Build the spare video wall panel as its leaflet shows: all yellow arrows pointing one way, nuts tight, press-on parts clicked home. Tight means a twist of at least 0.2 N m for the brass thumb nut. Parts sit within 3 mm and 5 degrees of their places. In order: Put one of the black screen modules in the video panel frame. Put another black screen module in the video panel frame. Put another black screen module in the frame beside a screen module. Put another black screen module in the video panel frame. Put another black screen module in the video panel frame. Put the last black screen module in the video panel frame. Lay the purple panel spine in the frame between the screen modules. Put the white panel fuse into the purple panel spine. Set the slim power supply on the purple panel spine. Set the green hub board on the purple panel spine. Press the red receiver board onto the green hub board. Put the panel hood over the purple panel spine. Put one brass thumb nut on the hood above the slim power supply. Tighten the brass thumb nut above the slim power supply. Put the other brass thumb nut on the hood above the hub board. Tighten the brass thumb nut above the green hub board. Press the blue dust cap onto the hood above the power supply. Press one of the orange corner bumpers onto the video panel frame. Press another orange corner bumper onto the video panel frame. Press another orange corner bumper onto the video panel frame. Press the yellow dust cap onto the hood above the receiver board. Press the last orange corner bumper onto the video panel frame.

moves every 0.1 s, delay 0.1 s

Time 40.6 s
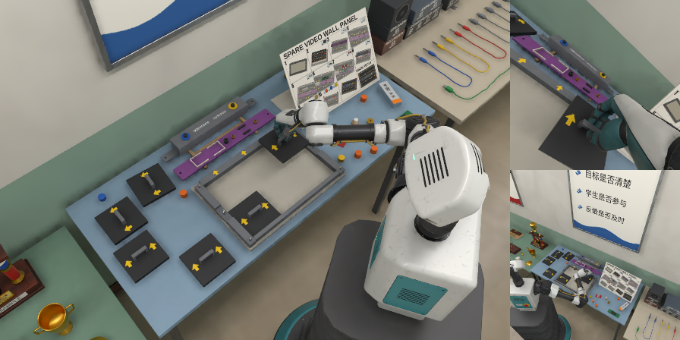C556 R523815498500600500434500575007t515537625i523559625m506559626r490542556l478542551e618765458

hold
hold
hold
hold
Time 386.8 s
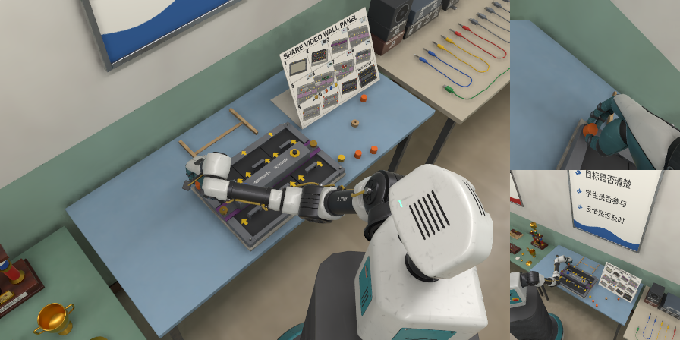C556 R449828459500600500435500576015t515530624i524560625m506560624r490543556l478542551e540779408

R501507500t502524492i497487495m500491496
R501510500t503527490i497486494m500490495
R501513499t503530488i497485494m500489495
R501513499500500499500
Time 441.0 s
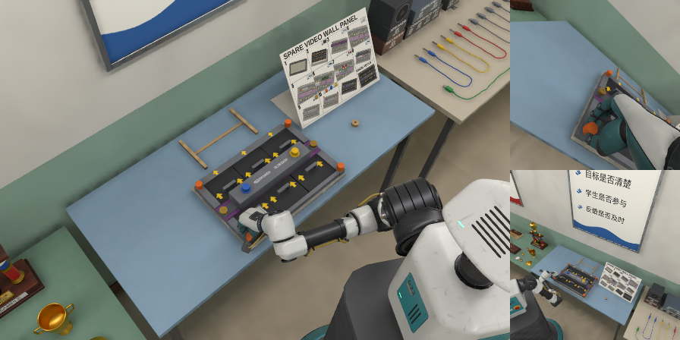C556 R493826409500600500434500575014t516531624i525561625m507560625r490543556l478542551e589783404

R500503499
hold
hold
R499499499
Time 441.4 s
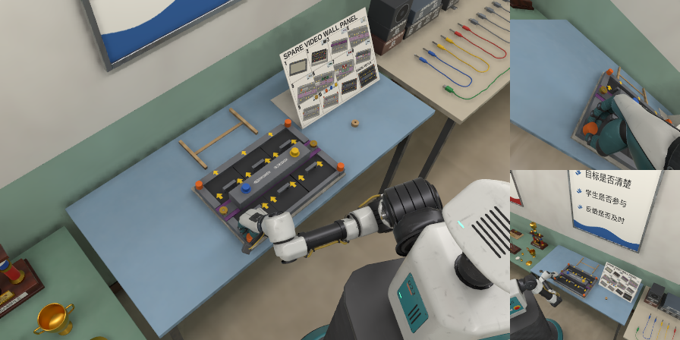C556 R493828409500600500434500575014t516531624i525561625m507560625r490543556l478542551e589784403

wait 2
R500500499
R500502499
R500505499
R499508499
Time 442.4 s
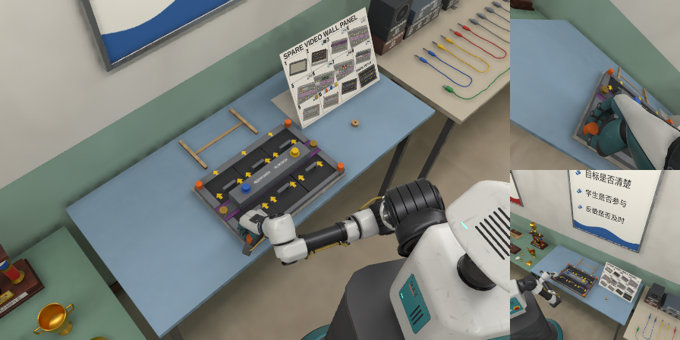C556 R493829409499600501434499575014t516530624i525560625m507559625r490543556l478542551e589784402

R500507499
R500502499
R500498499
R500495499
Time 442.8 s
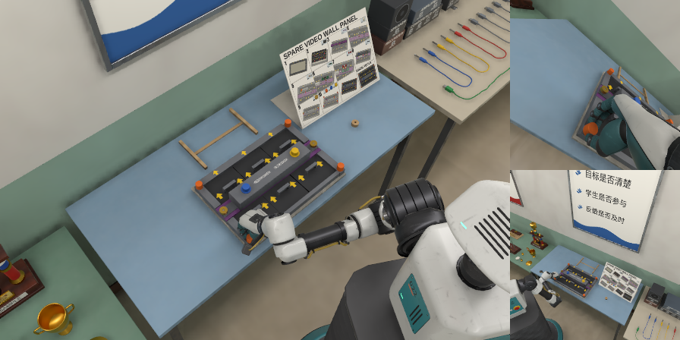C556 R493829409500600500434500575014t516530624i525560625m507559625r490543556l478542551e589784403

R500495499
hold
hold
Rt501516495i498493498m499493497
Rt500499500i500499500m500499500
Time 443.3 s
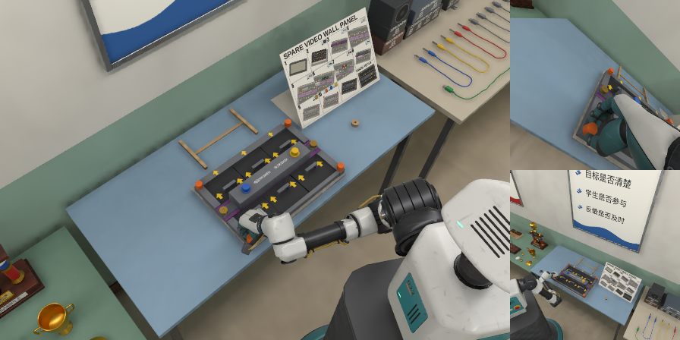C556 R493828409500600500434500575015t516530624i525561625m507560625r490543556l478542551e589784403

Rt500498500i500502500m500502500
Rt500496500i500504500m500504500
Rt500491500i500511500m500512499r500499502l500499501
Rt500489500i499511500m500514500r500500504l500499504
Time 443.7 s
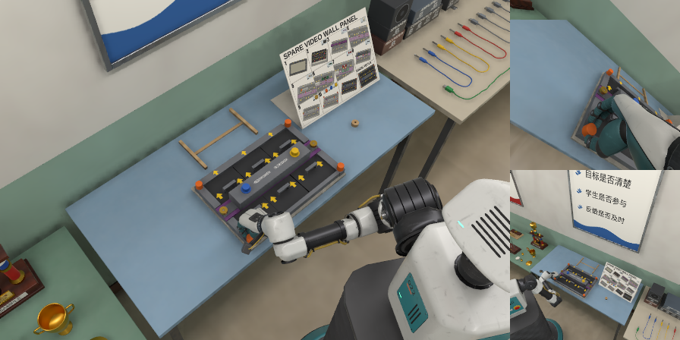C556 R493828409500600500434500575026t516525624i525566625m507565625r490543557l478541551e589784403

Rt500494500m500509500r500499504l500499503
R500499499r500497504l501499505
Rr500497504
Rr500499505l501499504
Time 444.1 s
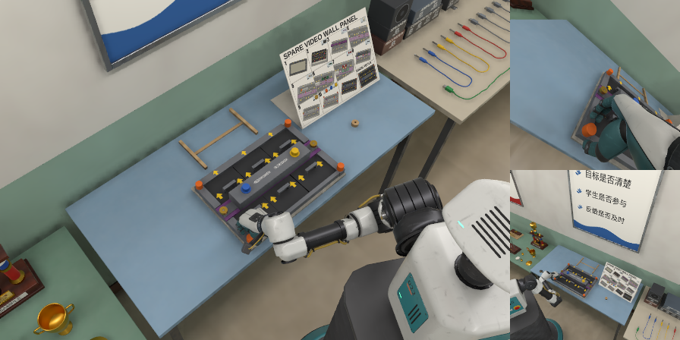C556 R493828409500600500434500575040t516519624i524574625m507574625r490540562l478540557e589784403

R500495499t499500500m499500500l500500502
R500486499
R499478495l500500501
R498471488
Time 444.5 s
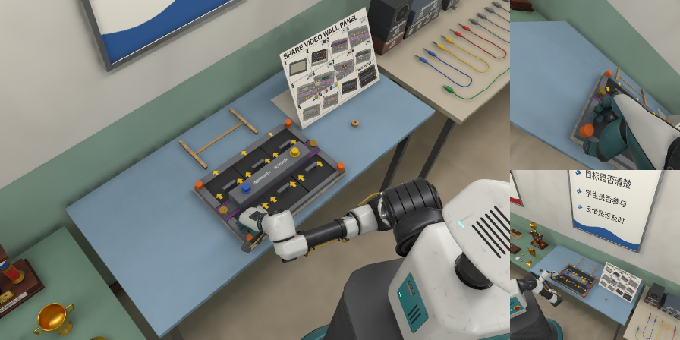C556 R493823409500600500434500575040t515519624i524574625m506574625r490540566l478539559e588783405

R497467479
R496465471
R495467467
R495469468
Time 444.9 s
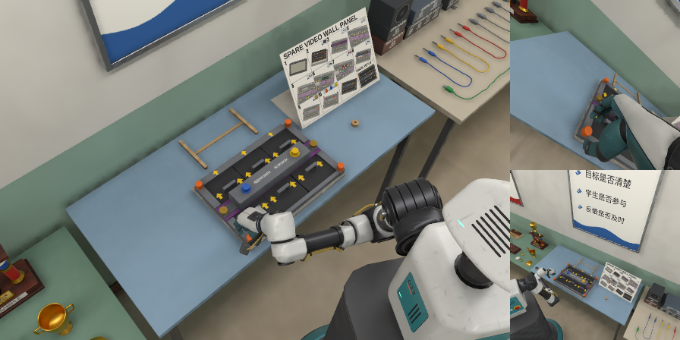C556 R491809398500600500434500575040t515519624i524574625m506574625r490540566l478539560e582789392

R496473472
R497479479
R498487487
R499494494
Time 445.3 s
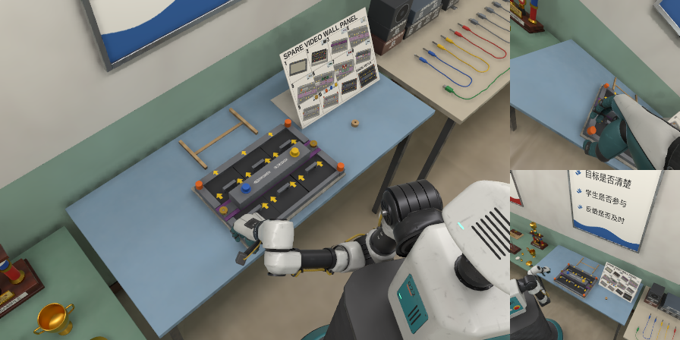C556 R490800389500600500434500575040t515519624i524574625m506574625r490540566l478539560e575793375

hold
hold
hold
R500498499
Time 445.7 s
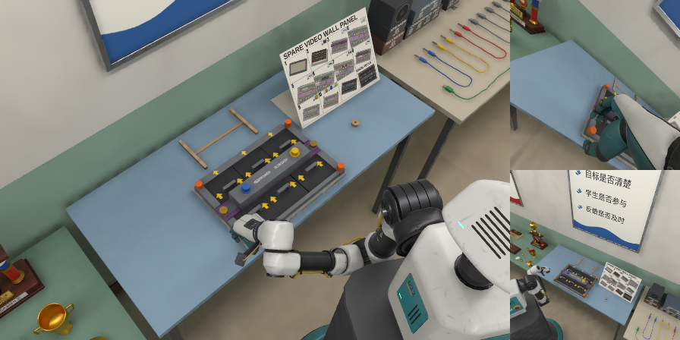C556 R490800389500600500434500575040t515519624i524574625m506574625r490540566l478539560e575793375

hold
hold
hold
hold
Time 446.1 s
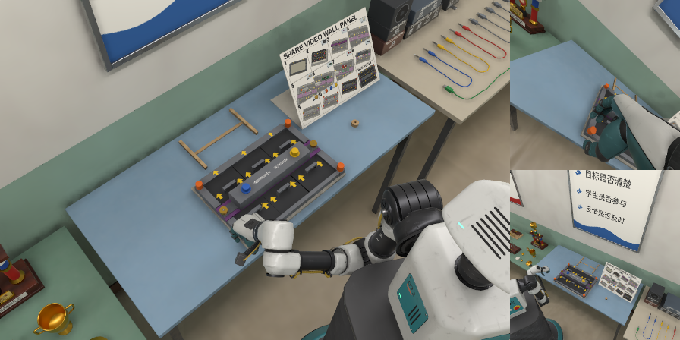C556 R490800389500600500434500575040t515519624i524574625m506574625r490540566l478539560e575793375

hold
hold
hold
hold
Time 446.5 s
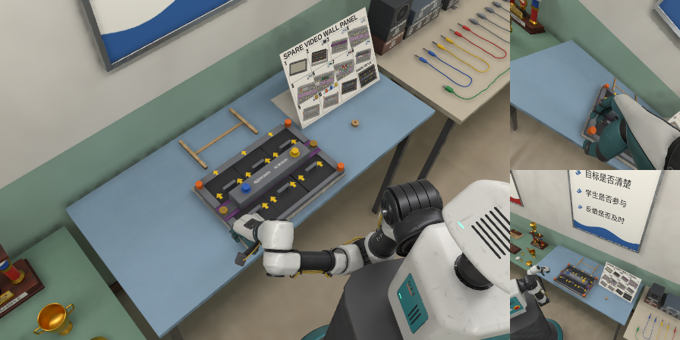C556 R490800389500600500434500575040t515519624i524574625m506574625r490540566l478539560e575793375

done
